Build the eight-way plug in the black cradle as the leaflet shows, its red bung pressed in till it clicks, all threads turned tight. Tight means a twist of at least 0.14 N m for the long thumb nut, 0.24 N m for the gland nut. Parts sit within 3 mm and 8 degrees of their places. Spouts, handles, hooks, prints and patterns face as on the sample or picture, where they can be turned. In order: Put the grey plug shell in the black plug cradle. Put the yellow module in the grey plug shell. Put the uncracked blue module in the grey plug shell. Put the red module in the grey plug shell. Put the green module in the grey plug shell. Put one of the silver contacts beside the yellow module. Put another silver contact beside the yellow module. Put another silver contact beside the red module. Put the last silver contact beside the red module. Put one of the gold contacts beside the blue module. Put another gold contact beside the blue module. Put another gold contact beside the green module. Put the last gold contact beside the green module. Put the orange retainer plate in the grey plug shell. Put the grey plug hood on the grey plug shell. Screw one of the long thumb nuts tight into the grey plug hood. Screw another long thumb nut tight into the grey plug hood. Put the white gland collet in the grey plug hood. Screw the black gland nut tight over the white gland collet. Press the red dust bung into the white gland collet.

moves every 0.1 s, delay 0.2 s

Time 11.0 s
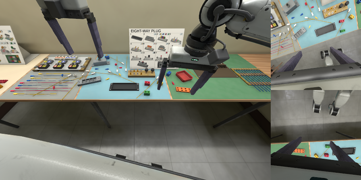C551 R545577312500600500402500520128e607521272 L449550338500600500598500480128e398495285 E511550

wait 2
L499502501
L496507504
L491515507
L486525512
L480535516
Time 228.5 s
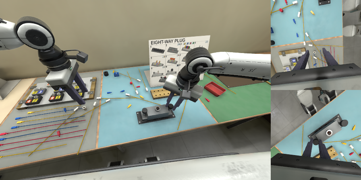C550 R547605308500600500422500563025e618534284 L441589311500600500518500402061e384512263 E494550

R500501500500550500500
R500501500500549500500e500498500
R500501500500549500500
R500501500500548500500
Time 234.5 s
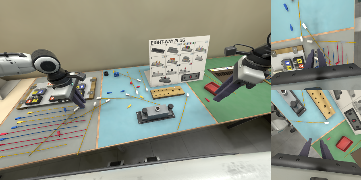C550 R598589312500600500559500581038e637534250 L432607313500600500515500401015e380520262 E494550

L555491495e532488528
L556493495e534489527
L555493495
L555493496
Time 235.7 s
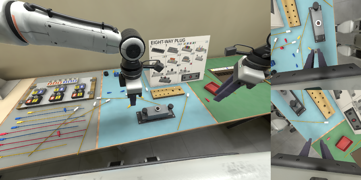C551 R599589312500600500559500581038e637534249 L501594307499600500515500401015e431509290 E494550

L548505496e544508499
R500500500 L537512497e534510499
L521516499
L508515500
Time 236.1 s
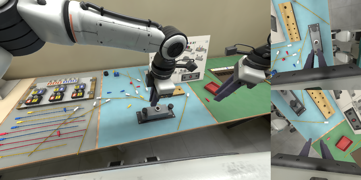C551 R599588312500600500559500581038e637534249 L524593305499600499515500401015e453510291 E494550

L502510501
L500505500
L500502500
L500501500
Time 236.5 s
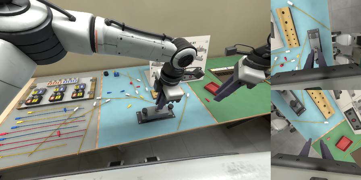C551 R599589312500600500559500581038e638534249 L530599305500600500515500401015e458514291 E494550

hold
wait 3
L500501500
L500503500
L499504500
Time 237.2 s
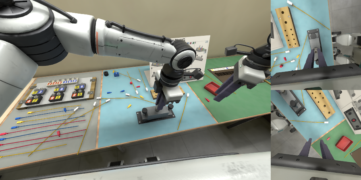C551 R599589312500600500559500581038e638534249 L530599305500600500515500401015e458515291 E494550

L499503500
hold
L500501500
hold
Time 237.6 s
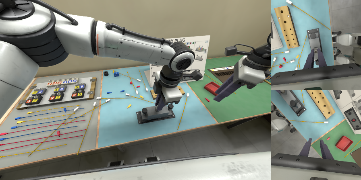C551 R599589312500600500559500581038e638534249 L530601305500600500515500401015e458515291 E494550

hold
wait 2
L500502500
L500505500
L500507500
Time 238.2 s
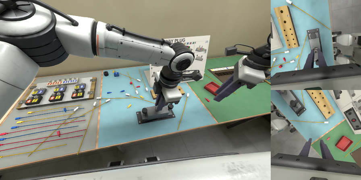C551 R599589312500600500559500581038e638534249 L530601305500600500515500401015e458515291 E494550

L500506500
hold
L500501500
hold
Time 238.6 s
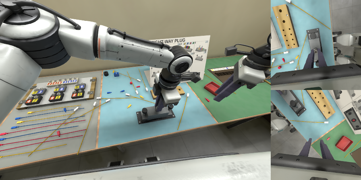C551 R599589312500600500559500581038e637534249 L530603305500600500515500401015e458517292 E494550

hold
L500501500500500500533
hold
hold
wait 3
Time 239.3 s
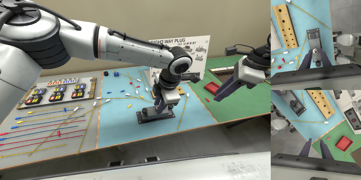C551 R599589312500600500559500581038e638534249 L530604305500600500515500401045e458517292 E494550

L500499500
L500498500
L500490500
L500479500
L500471500e498485496
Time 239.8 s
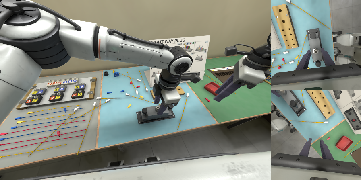C551 R599589312500600500559500581038e638534249 L530603305500600500515500401048e458517292 E494550

L500469501e498483495
L500476500e499488496
L500487500e499494498
L500495500
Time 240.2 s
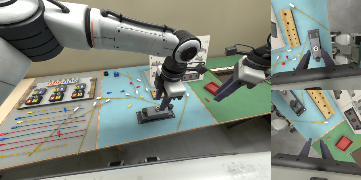C550 R599589312500600500559500581038e637534249 L530592305500600500515500401048e457511290 E494550

hold
hold
E502500
E519500
E548500
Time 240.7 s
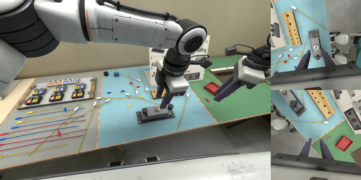C551 R599589312500600500559500581038e638534249 L530589305500600500515500401048e457510290 E494550

E582500
E606500
E612500
E598500
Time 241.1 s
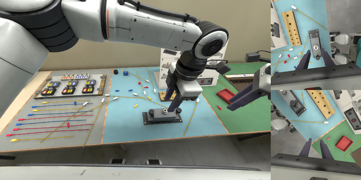C551 R611589295500600500571500570038e639534227 L542589299500600500499500400048e468510296 E504550

E567500
hold
hold
hold
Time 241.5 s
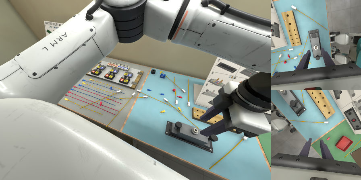C551 R629589243500600500594500534038e625534169 L567589276500600500457500410048e499510304 E529550

hold
hold
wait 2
B499500497
B498500488
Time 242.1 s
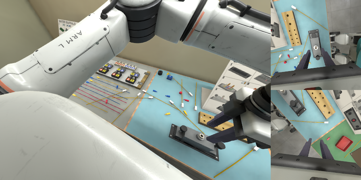C551 R629589237500600500596500529038e622534163 L570589272500600500452500412048e503510304 E531550

B497500476
B496500465
R500500499 L501500499 B494500456
R500500498 B493500447
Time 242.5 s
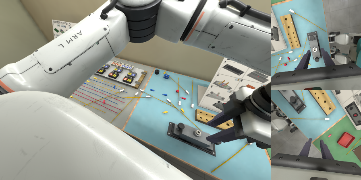C551 R629589237500600500596500529038e623534165 L570589272500600500453500412048e502510305 E531550

B492501439
B491501432
R500500500 B491501427
R500500499500501500500 L500500499 B490501424
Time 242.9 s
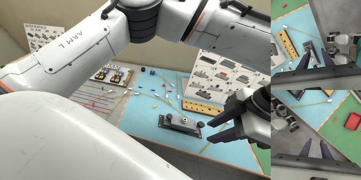C551 R629589236500600500596500529038e623534167 L570589272500600500452500412048e501510305 E531550

B490501422
B490500422
B490500424
B490501427
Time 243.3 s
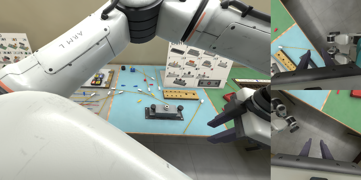C550 R629589236500600500596500528038e623535167 L570589272500600500452500412048e501510305 E531550

B491501431
B492501437
R500500501 B493500445
R500500501 B494500454
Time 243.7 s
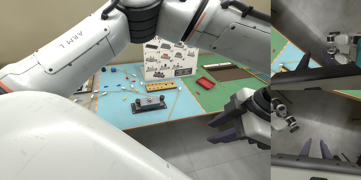C550 R629589236500600500596500528038e623535166 L570589272500600500452500412048e501510305 E531550

R500500501 B496500464
R500500501 L500500501 B497500475
B498500486
R500500501500499500500 L499500501
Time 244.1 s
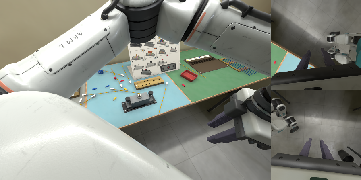C550 R629589237500600500596500528038e622535164 L570589272500600500452500412048e502510304 E531550

L499500501
hold
hold
hold
